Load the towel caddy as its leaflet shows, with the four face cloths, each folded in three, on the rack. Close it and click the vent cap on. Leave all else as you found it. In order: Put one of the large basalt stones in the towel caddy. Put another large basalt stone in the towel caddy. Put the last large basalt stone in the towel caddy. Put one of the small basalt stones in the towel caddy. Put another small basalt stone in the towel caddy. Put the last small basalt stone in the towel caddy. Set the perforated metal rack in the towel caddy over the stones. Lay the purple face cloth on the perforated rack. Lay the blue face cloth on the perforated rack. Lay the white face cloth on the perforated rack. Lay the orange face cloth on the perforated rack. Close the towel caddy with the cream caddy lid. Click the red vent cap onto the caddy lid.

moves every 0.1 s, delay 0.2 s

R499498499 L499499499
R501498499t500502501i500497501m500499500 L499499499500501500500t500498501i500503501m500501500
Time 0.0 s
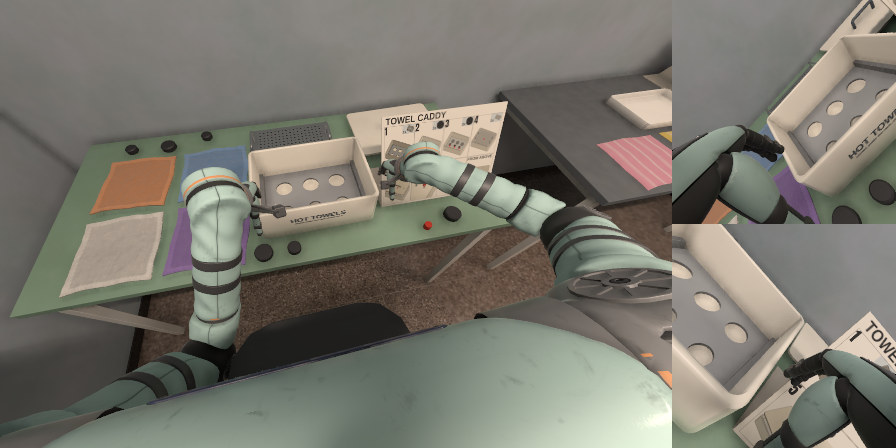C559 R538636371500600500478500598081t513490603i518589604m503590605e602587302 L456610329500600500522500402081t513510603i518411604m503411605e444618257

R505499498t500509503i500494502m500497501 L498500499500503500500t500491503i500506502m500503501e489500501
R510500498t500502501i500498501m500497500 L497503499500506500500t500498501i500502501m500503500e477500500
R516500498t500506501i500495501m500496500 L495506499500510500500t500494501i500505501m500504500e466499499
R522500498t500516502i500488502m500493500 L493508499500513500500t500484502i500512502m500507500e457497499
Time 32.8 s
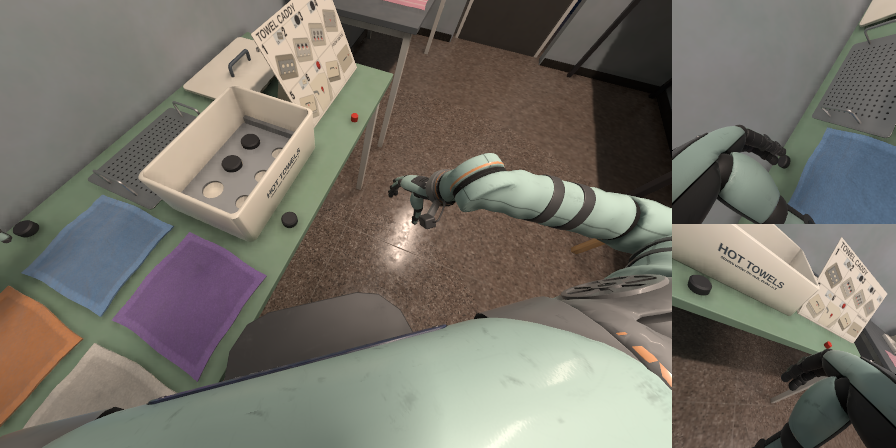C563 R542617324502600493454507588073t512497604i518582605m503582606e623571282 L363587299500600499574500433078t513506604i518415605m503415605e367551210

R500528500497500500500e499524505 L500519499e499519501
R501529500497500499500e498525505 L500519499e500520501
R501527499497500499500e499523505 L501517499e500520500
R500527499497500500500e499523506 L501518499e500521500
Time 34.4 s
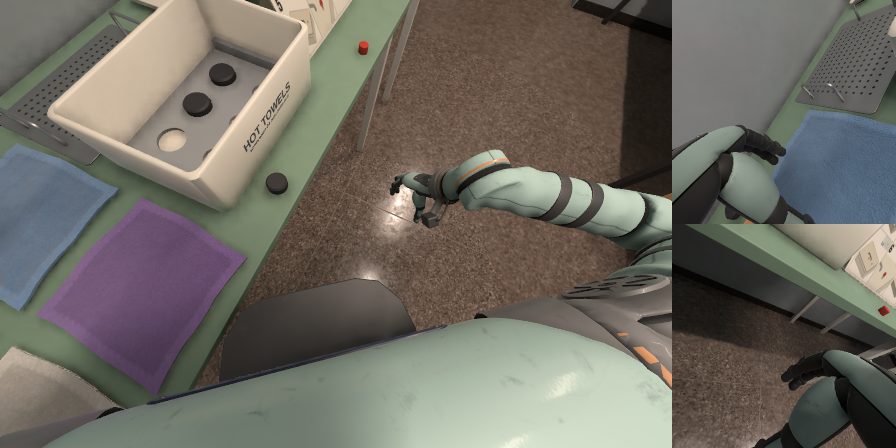C571 R546622308504598481454519587073t512497604i518582605m503582606e625570272 L366579283500600500574500432078t513506604i518415605m503415605e370548195

L496500498500499500500
L490500496500498500500
L481501495500497500500
L472503494500495500500
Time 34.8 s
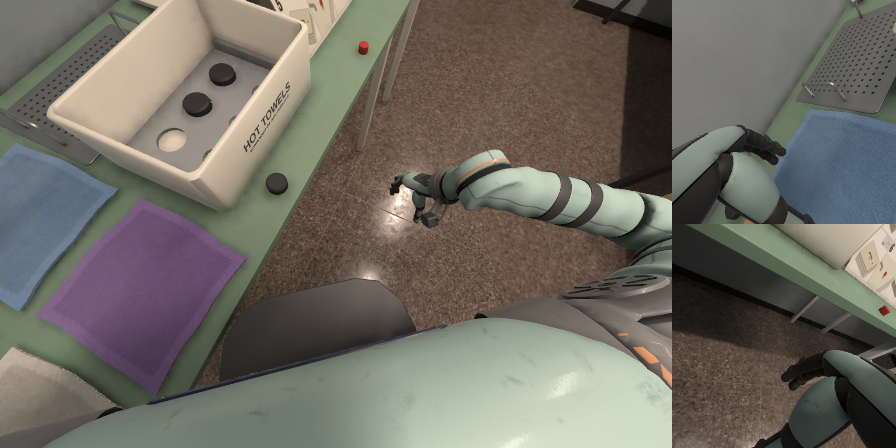C571 R546622308504598481454519587073t512497604i518582605m503582606e625570272 L364580283500600500575500433078t513506604i518415605m503415605e371548194

L465504492500494500500
L461504491500494501500
L460505491500493501500
L460505491500493501500
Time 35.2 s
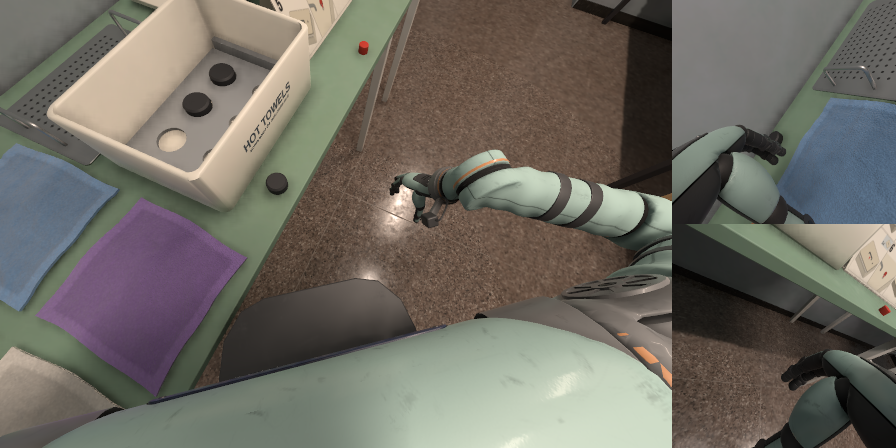C571 R546622308504598481454519587073t512497604i518582605m503582606e626570272 L349582280501600500580499440078t513506604i518415605m503415605e372552192

L460504491501493501500
L460504491500493501500
L460504491500493500500
L460504491500493501500
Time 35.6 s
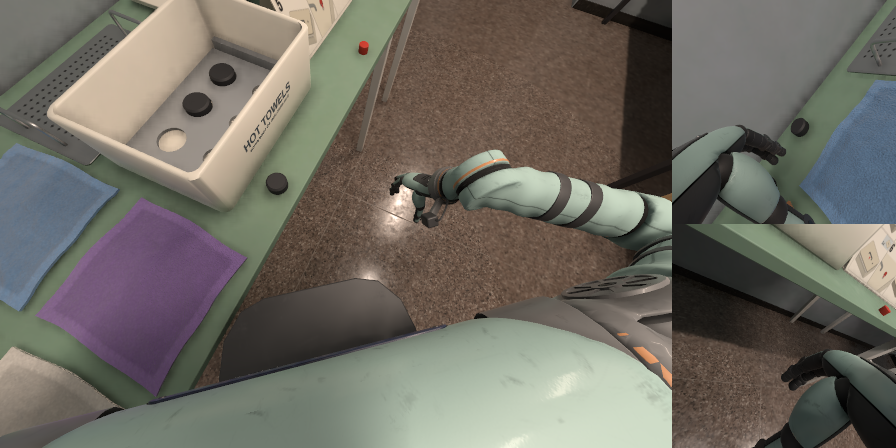C571 R546622308504598481454519587073t512497604i518582605m503582606e626570272 L331584276501600500586499449078t513506604i518415605m503415605e371554194

L460504491500493501500
L460506491500493501500
L461510491500493501500
L464513491500493501500
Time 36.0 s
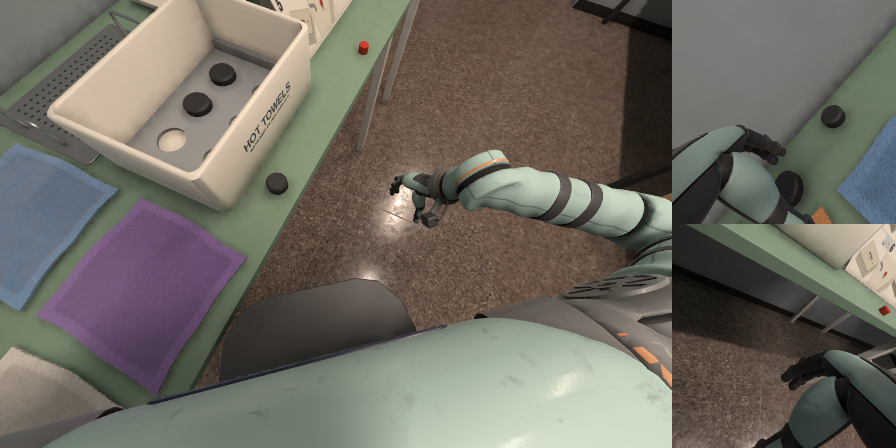C571 R546622308504598481454519587073t512497604i518582605m503582606e626570272 L313587272501600500591499458078t513506604i518415605m503415605e370554198

L469514492500494501500
L475513493500495502500
L483509495
L491505497501498501500
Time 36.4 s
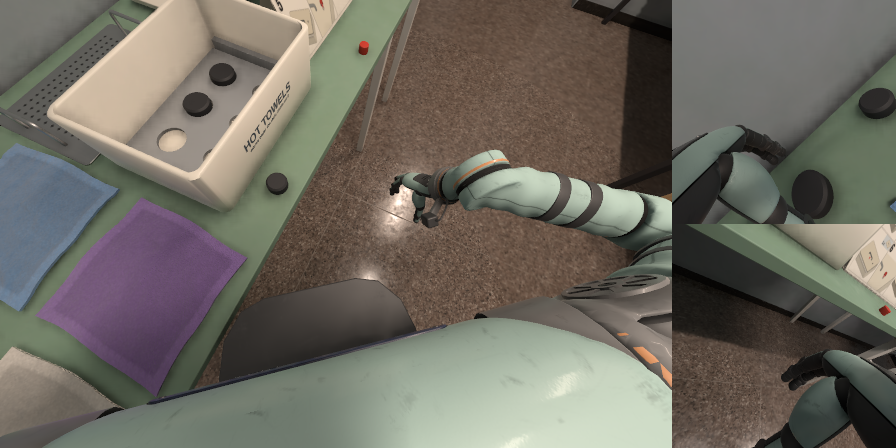C571 R546622308504598481454519587073t512497604i518582605m503582606e626570272 L298594269501600500594499466078t513506604i518415605m503415605e369555205

L497501498
hold
hold
hold
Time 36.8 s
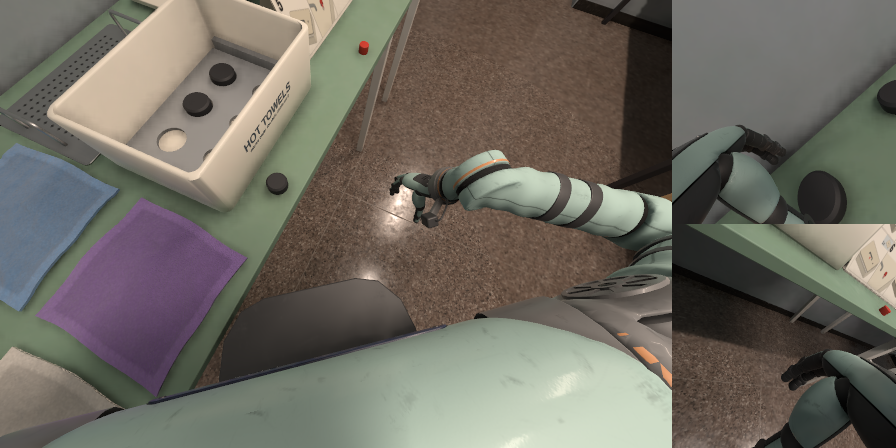C571 R546622308504598481454519587073t512497604i518582605m503582606e626570272 L296596268500600500595500468078t513506604i518415605m503415605e369556207

hold
L501500499
L501503499
L500507499
L500512499
L501515499
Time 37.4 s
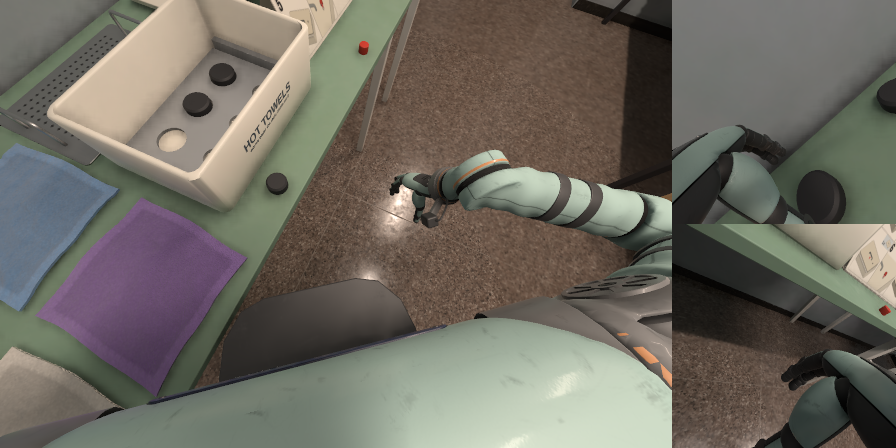C571 R546622308504598481454519587073t512497604i518582605m503582606e626570272 L295598268500600500595500468078t513506604i518415605m503415605e369557207

L501516499
L500515498
L500513499
L501509499
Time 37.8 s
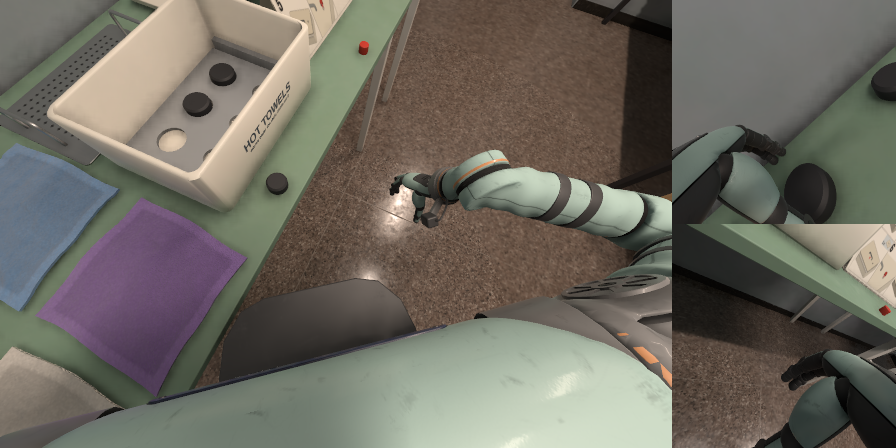C571 R546622308504598481454519587073t512497604i518582605m503582606e626570272 L295605268500600500595500468078t513506604i518415605m503415605e370561207

L501504499499500500500
L501501499
hold
hold
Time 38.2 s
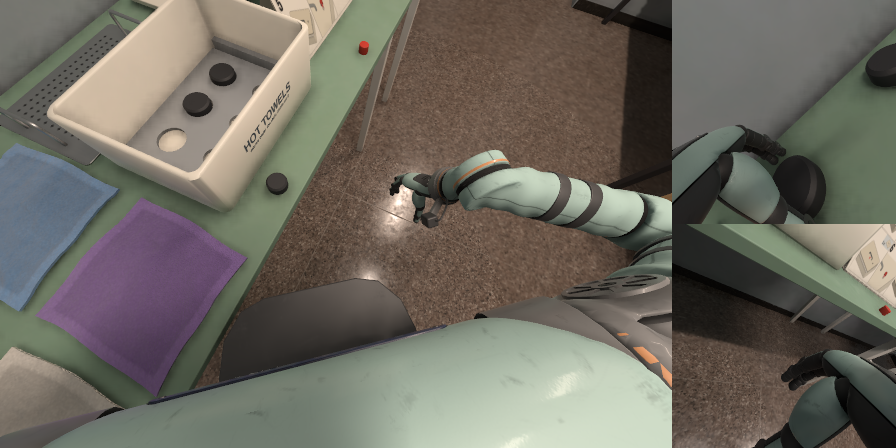C571 R546622308504598481454519587073t512497604i518582605m503582606e626570272 L295609268500600500595500468078t513506604i518415605m503415605e370563208

hold
Lt500495500i500505500m500504500
hold
Lt500495500i500504500m500504500
Lt500496500i500504500m500505500
Lt500496500i500504500m500505500
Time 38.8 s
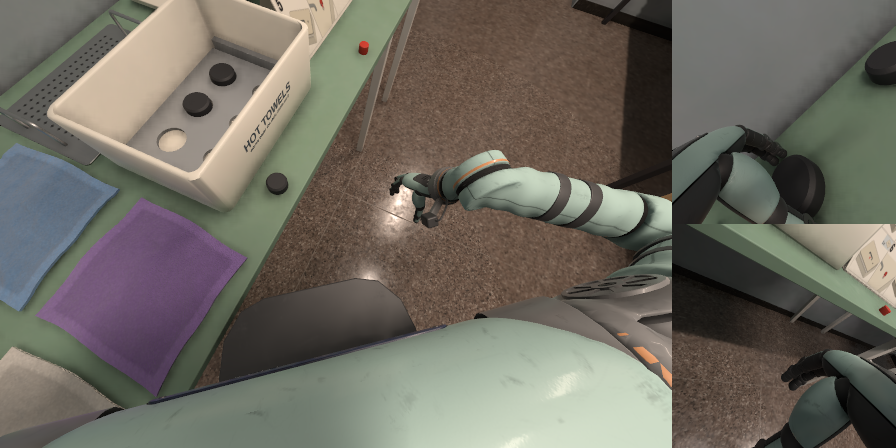C571 R546622308504598481454519587073t512497604i518582605m503582606e626570272 L295609268500600499595500468070t513502605i518420606m503419605e370563208

Lt500495500i500504500m500505500
Li500504500m500505500
Lt500496500i500504500m500505500
Lt500496500i500504500m500505500
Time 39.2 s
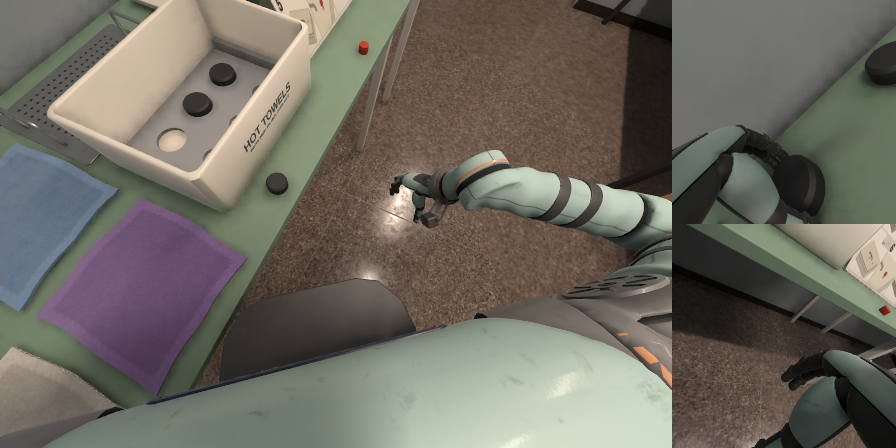C571 R546622308504598481454519587073t512497604i518582605m503582606e626570272 L295609268500600499595500468060t513497605i518424606m503424605e370563208

Lt500496500i500499500m500505500
Lt499500500i500499500m500500499
Lt500495500i500503500m500501500
Lt500489500i500507500m500503500
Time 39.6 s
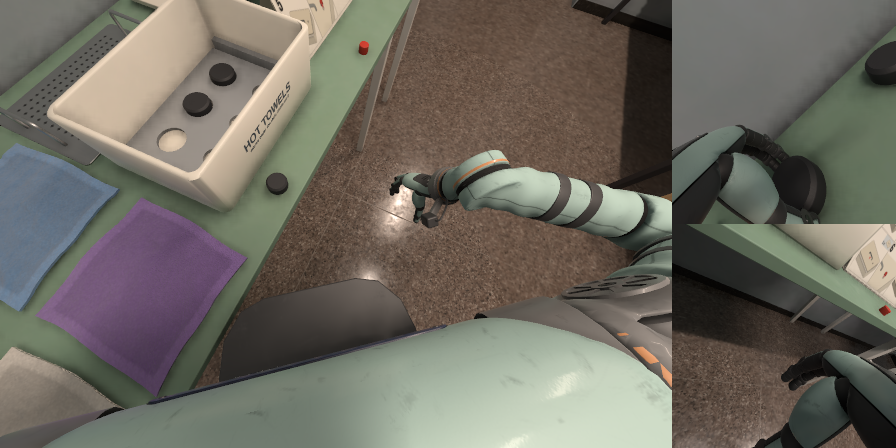C571 R546622308504598481454519587073t512497604i518582605m503582606e626570272 L295609268500600499595500468055t513494605i518426606m503428606e370563208

Lt501486499i500509499m500505499
Li500508500
Lt501486499i500509500m500506499
hold
Lt500487499
hold
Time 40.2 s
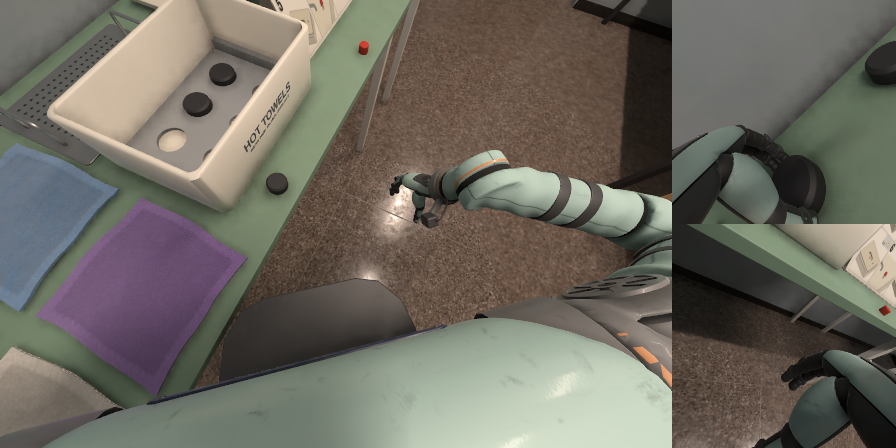C571 R546622308504598481454519587073t512497604i518582605m503582606e626570272 L295609268500600499595500468052t513493605i518428606m503428605e370563208

hold
hold
L502497499
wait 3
L501497500e502511504
Le505522508
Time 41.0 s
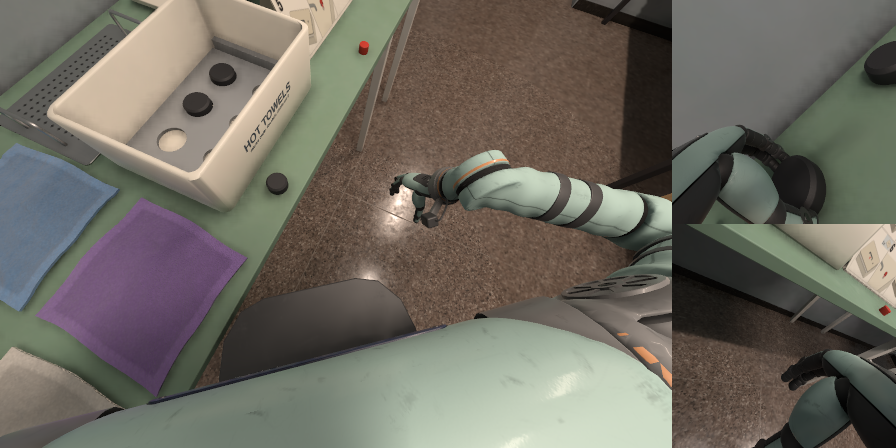C571 R546622308504598481454519587073t512497604i518582605m503582606e626570272 L295609268500600499595500468052t513493605i518428606m503428605e370563208

L501497500e507525510
L501495499e506518509
L502490498
L503481498
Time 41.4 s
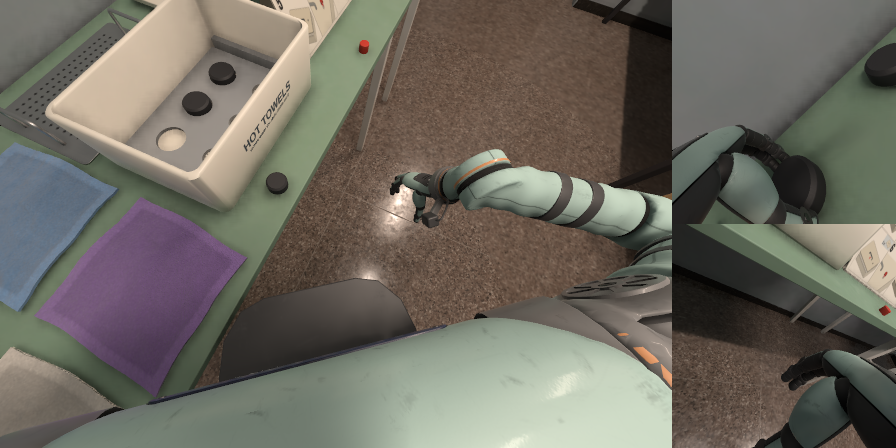C571 R546622308504598481454519587073t512497604i518582605m503582606e626569272 L295609268500600500595499468052t513493605i518428606m503428605e372572211

L504471498
L508462501
L516459505501502500500
L525464509500503500500
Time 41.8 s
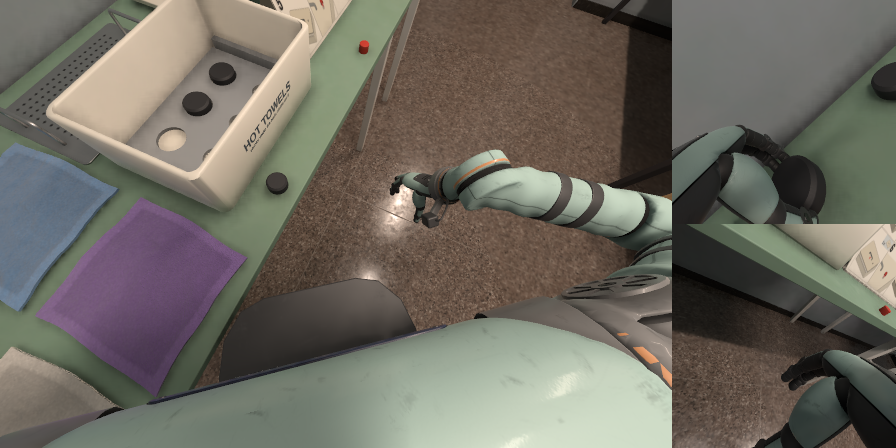C571 R546622308504598481454519587073t512497604i518582605m503582606e626569272 L297598268500600500595500468052t513493605i518428606m503428605e371568209

L534472513500504500500
L539477516500505500500
L540479517500505500500
L540480517500505499500
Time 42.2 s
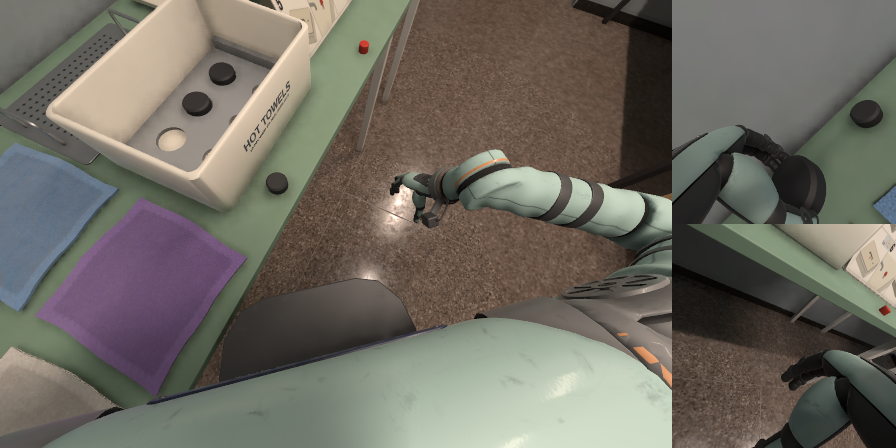C571 R546622308504598481454519587073t512497604i518582605m503582606e626570272 L310585273499600500593501462052t513493605i518428606m503428605e371565205

L540481517500505499500
L541480517501505499500
L541480517501506499500
L541481517500506499500e496485506
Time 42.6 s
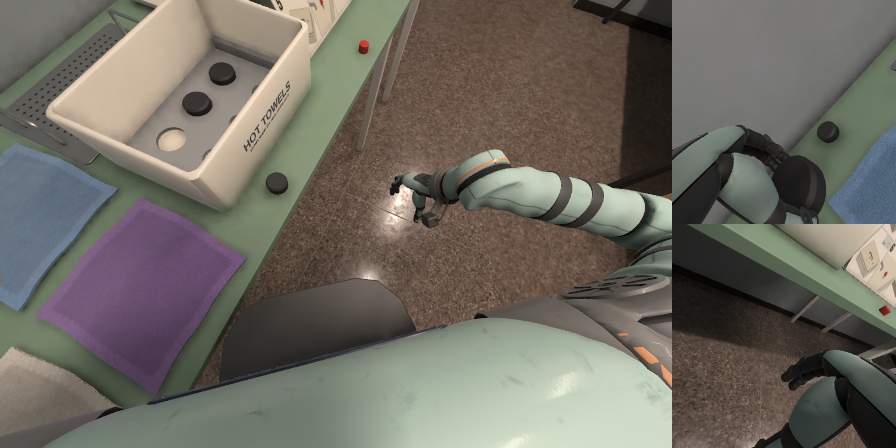C571 R546622308504598481454519587073t512497604i518582605m503582606e626569272 L328577281499600500590501456052t513493605i518428606m503428605e370561204

L541482518500505499500e496484507
L541484519500504499500
L542487520500504500500
L542491521501504500500
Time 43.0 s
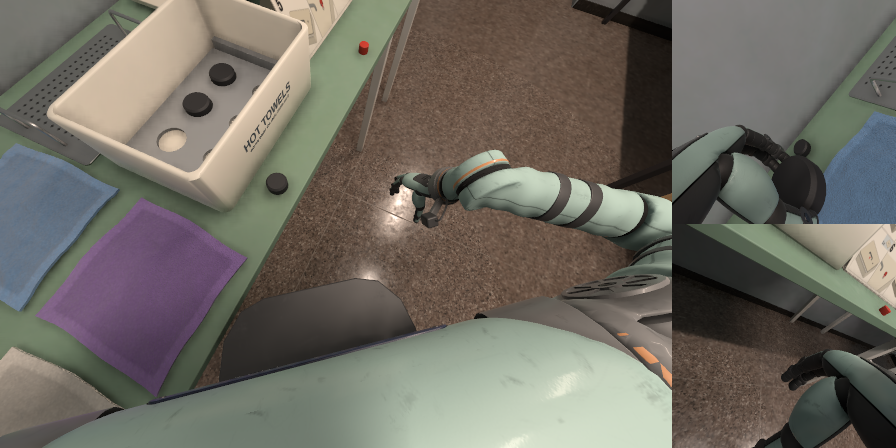C571 R546622308504598481454519587073t512497604i518582605m503582606e626570272 L345571290499600500586501449052t513493605i518428606m503428605e368553208

L542494522501504499500
L541496523500504499500t502486499i499509500m501506500e499464520
L540496522500503499500e501464522
L539496521501502498500e501482529
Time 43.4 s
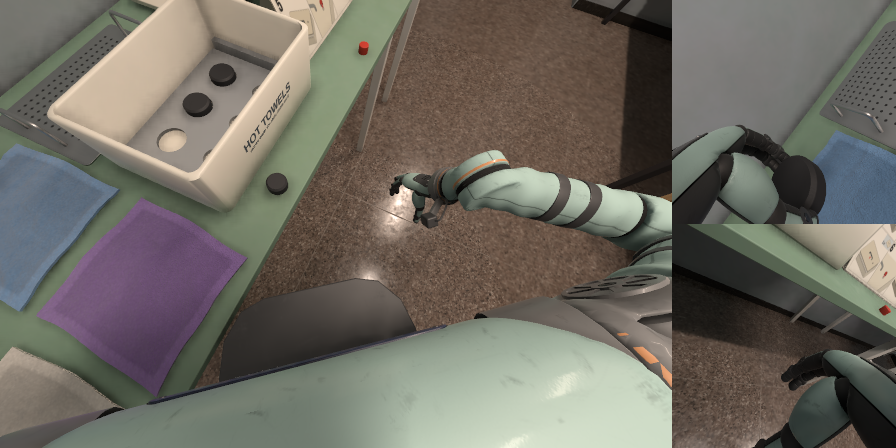C571 R546622308504598481454519587073t512497604i518582605m503582606e626570272 L363568300498600500583501444052t513493605i518428606m503428605e367539214

L539496521501502498500e498507535
R500499499 L540497522501503499500e499520541
L541496523500504500500e503519547
L542496523500504500500t499486499i499509499e506516547
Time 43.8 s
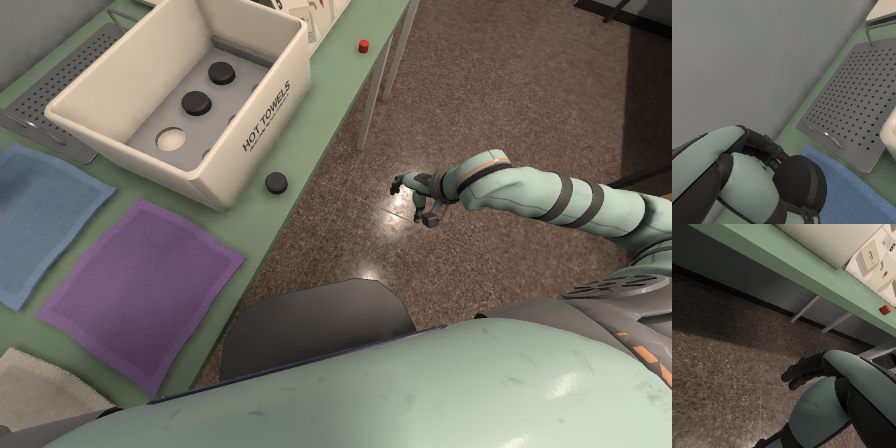C571 R546622308504598481454519587073t512497604i518582605m503582606e625570272 L381568309500600500581501441052t514493605i518428606m503429606e367538229

L542496523501503500500e510511546
L541496523501503500500
L540495522500503499500
L540497522500503499500
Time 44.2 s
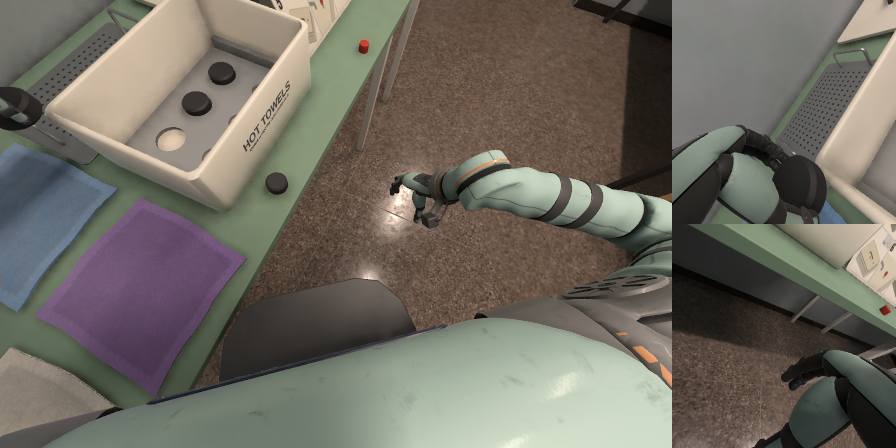C571 R546622307504598481454519587073t512497604i518582605m503582606e625570271 L399567320499600500578501437052t513493605i517428605m503429606e371542249

L539500523501503500500
L533506523e519502533
L522514522501501499500
L512517517
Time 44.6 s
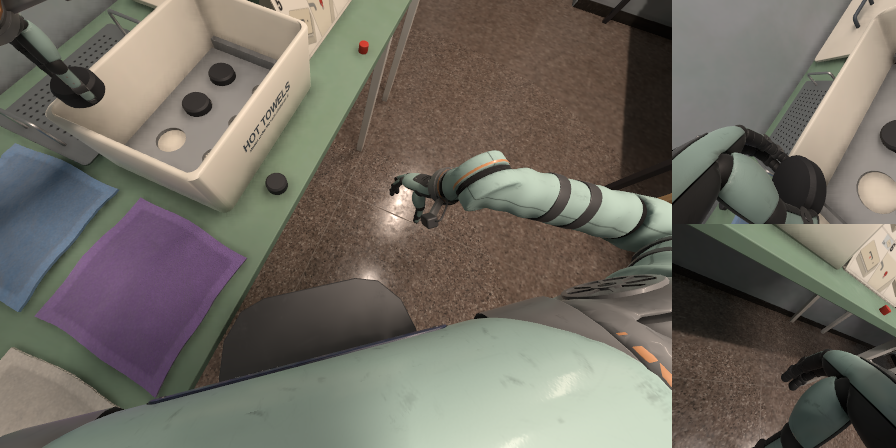C571 R546622307504598481454519587073t512497604i518582605m503582606e625570271 L415568331499600500575501434052t513493605i517428605m503429606e379541265

L505513511
L502507505
hold
L500499499500501500500
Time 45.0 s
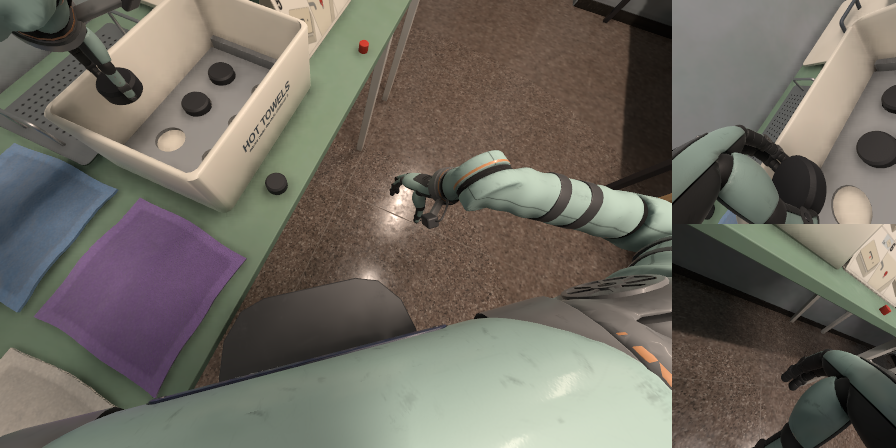C571 R546622307504598481454519587073t512497604i518582605m503582606e625570271 L419575337500600500575501434052t513493605i517428605m503429606e383546270

hold
hold
L500501499
L500505499
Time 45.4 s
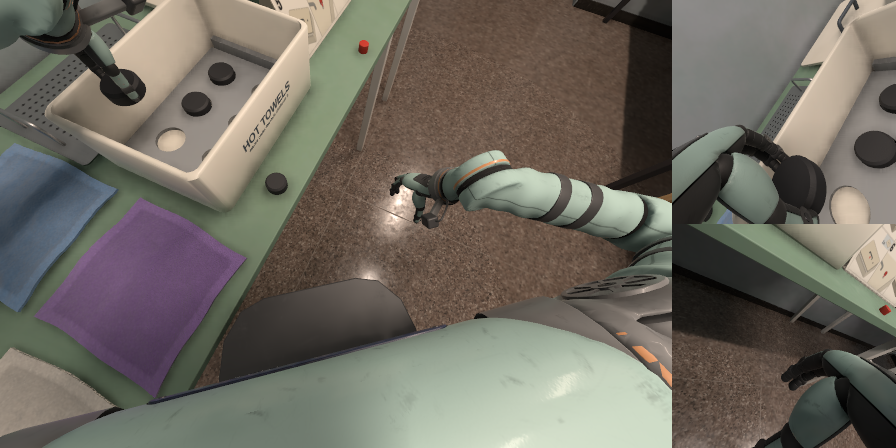C571 R546622307504598481454519587073t512497604i518582605m503582606e625570271 L419575337500600500575500433052t513493605i517428605m503429606e383547270

L500512498
L499519498
L499524499
L500527499
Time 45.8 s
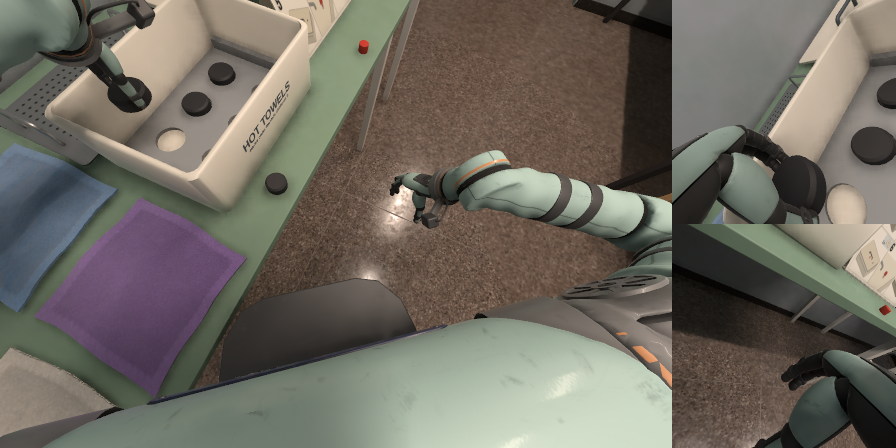C571 R546622307504598481454519587073t512497604i518582605m503582606e625570271 L419581337500600500575500433052t513493605i517428605m503429606e383551270

L500528499e503524497
L500527499
L500525499
L499521499
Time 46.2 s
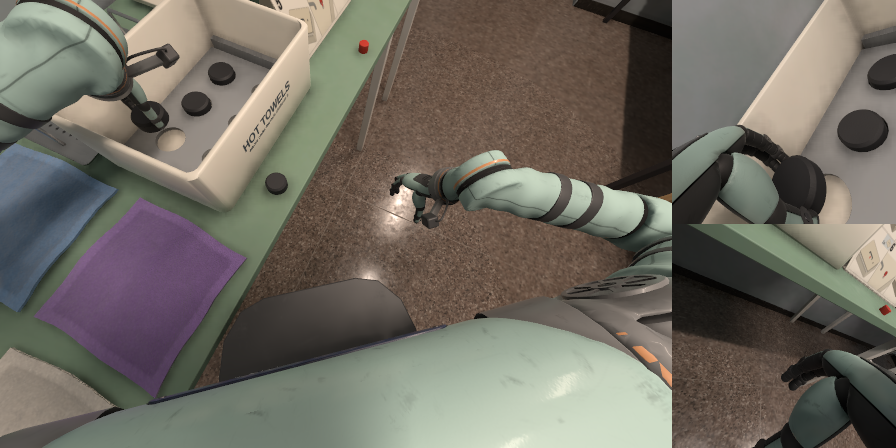C571 R546622307504598481454519587073t512497604i518582605m503582606e625570271 L419594337500600500575500433052t513493605i517428605m503429606e384560268

L500514499
L500507499
L500502499
hold
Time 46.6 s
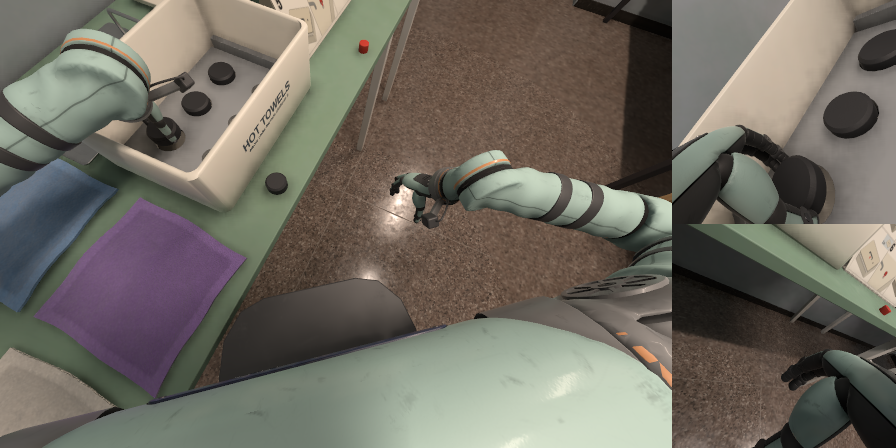C571 R546622307504598481454519587073t512497604i518582605m503582606e625570271 L419602337500600500575500433052t513493605i517428605m503429606e385565267

hold
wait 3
L499498498
hold
hold
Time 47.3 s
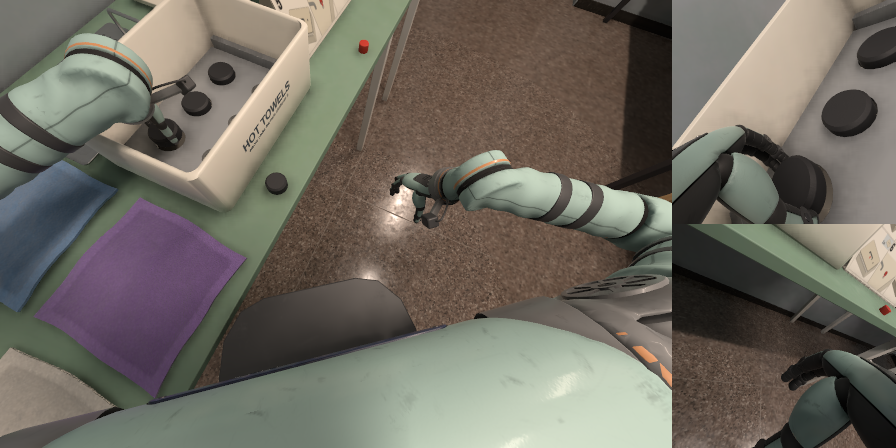C571 R546622307504598481454519587073t512497604i518582605m503582606e625570271 L419602337500600500575500433052t513493605i517428605m503429606e384565266

hold
L500499499
L500500499500499499500t499486499i501509500
L501502499
L501503499
L500502499
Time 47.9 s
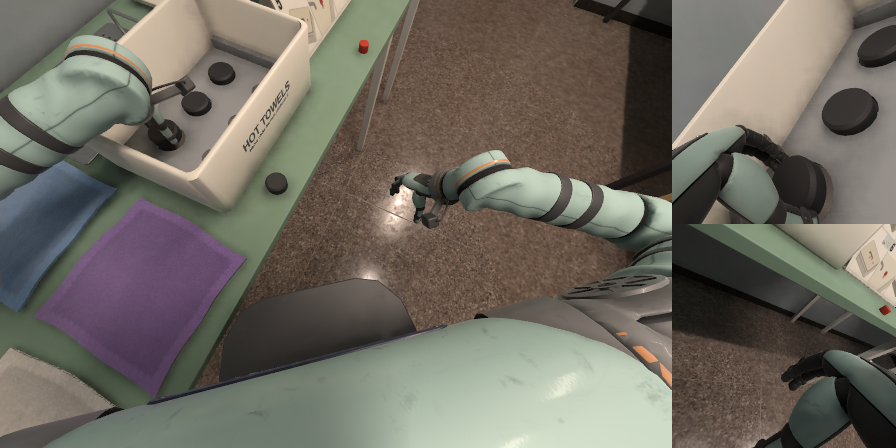C571 R546622307504598481454519587073t512497604i518582605m503582606e625570271 L419603337501600500575500434052t513493605i518428605m504429606e385565266

L500502499
L500501499499500500500
hold
L500498499t501486499m500506499
